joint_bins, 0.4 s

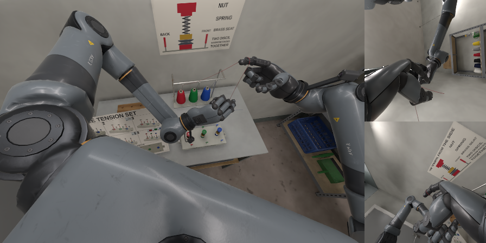R joints 15 49 -8 121 142 -56 33, 419 -49 511, -64 75 19, 76 65 0, 50, tips 17 1 124, 28 91 125, 6 44 75, -13 40 67. L joints 82 53 -127 125 -80 -86 94, 410 -19 399, 94 -35 0, 25 66 -71, 13, tips 17 -26 124, 25 -67 125, 6 -44 75, -13 -40 66. Torso joints 858. Base. Head 22 62. Camera 110 24 744, 44 17 -88, 37 -93 0

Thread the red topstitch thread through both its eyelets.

128 129 129 129 128 128 129 133 128 128 128 128 128 128 128 128 128 128 128 128 137 138 139 121 134 164 119 20 128 124 128 127 133 128 128 128 128 128 128 128 126 128 128 128 128 128
